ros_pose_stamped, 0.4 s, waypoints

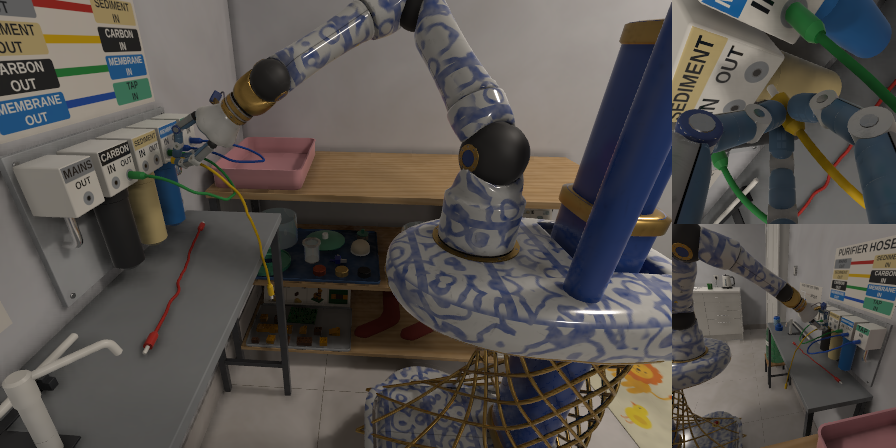R 662 -87 1013, 80 0 -60, -60 -6 -80, 6, tips 0 -7 144, 12 5 146, -12 5 146. Base. Camera 297 602 1226, 5 -89 -46, -100 -6 1
pose: {position: {x: 0.6620, y: -0.0873, z: 1.0130}, orientation: {x: -0.652, y: 0.611, z: -0.326, w: 0.308}}
gripper: {position: 0.0061}
thumb: {thumb_x: 0.0000, thumb_y: -0.0073, thumb_z: 0.1443}
index: {index_x: 0.0119, index_y: 0.0048, index_z: 0.1457}
middle: {middle_x: -0.0121, middle_y: 0.0049, middle_z: 0.1462}
base: {forward: 0.0000, left: 0.0000, turn_left: 0.000}

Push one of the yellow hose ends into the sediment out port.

pose: {position: {x: 0.6697, y: -0.0873, z: 1.0142}, orientation: {x: -0.656, y: 0.607, z: -0.324, w: 0.310}}
gripper: {position: 0.0054}
thumb: {thumb_x: 0.0000, thumb_y: -0.0044, thumb_z: 0.1429}
index: {index_x: -0.0141, index_y: -0.0022, index_z: 0.1297}
middle: {middle_x: 0.0139, middle_y: -0.0021, middle_z: 0.1291}
base: {forward: 0.0002, left: -0.0004, turn_left: 0.000}
